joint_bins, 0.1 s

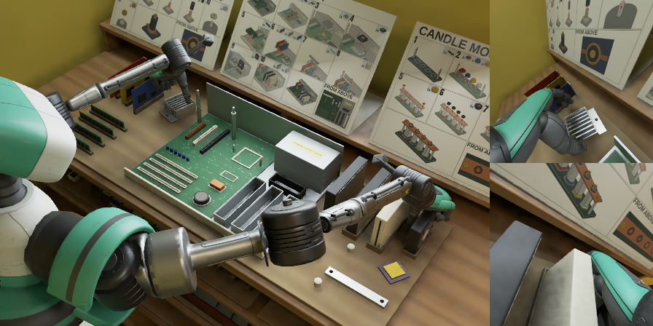R joints -64 127 40 44 118 -37 11, 638 -605 15, 0 0 -100, 90 -44 0, 14, tips 17 26 107, 17 68 108, 6 44 74, -10 40 66, -22 39 59. L joints 89 0 -59 39 21 -94 98, 726 110 82, 19 -9 -98, -42 -91 0, 79, tips 15 0 124, 24 -94 125, 6 -94 125, -10 -40 66, -22 -39 59. Torso joints 213. Base. Camera -352 -671 1026, 65 35 -68, 47 -88 0

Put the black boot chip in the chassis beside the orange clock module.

128 128 128 128 128 128 128 18 128 128 128 128 128 128 128 128 128 128 128 128 128 128 128 128 128 128 128 128 128 128 210 128 128 128 128 128 128 128 128 128 128 128 128 128 128 128 128 128 128 128
